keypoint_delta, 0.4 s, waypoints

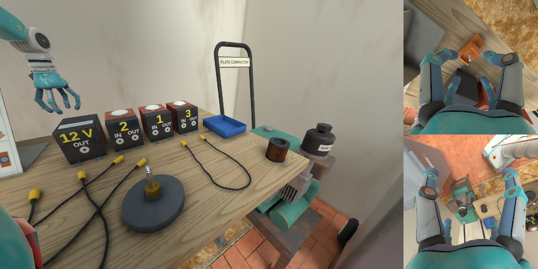R 419 -140 31, 0 100 0, -81 0 59, 126, tips 0 -73 123, 72 0 123, 0 72 123, -72 0 123. L -529 153 502, 0 100 -1, -42 1 91, 62, tips 0 37 123, 38 0 123, 0 -37 123, -37 0 123. Base. Head 36 28. Camera 275, 0 47 88, 100 0 0

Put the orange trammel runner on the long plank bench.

R500500500500500499500500499 L502570497500500504501500495t500500500i500500500m500500500r500500500 B500500500
